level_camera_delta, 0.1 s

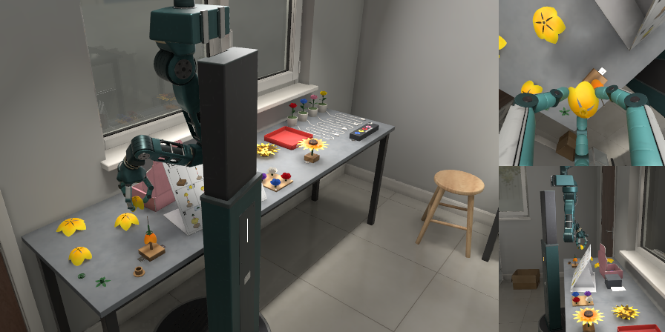R -401 794 1260, 0 100 1, 84 1 -54, 49, tips 0 -31 152, 28 16 151, -29 17 152. Base. Camera 996, 0 46 89, 100 0 0

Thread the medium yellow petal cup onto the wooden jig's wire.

R534501472499494499485t500505499i496498499m506495498
